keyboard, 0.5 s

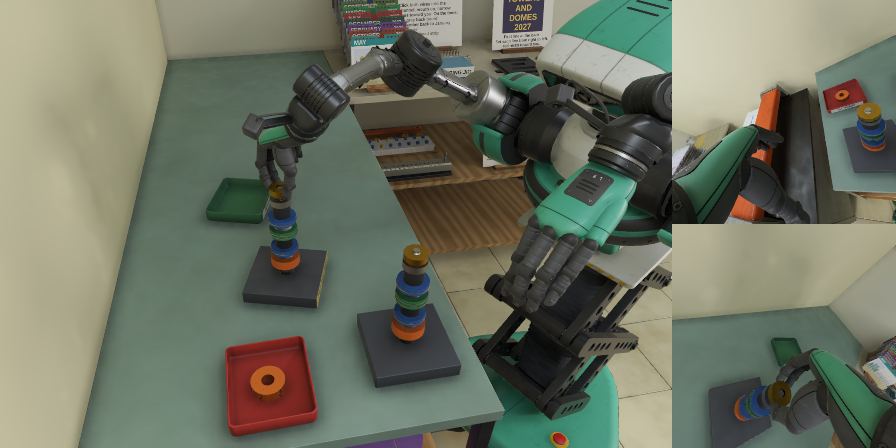R -98 470 747, 0 100 0, -62 0 79, 28, tips 16 26 124, 24 69 125, 6 70 125, -10 43 56, -22 42 51. L 248 411 464, 0 100 0, 80 0 60, 96, tips 15 12 123, 21 -106 124, 4 -106 125, -13 -107 122, -28 -104 102. Base. Camera 691, 0 59 80, 100 1 0

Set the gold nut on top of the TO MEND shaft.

R> z9 thumb 0 -15 2 index 1 11 1 middle 0 10 1
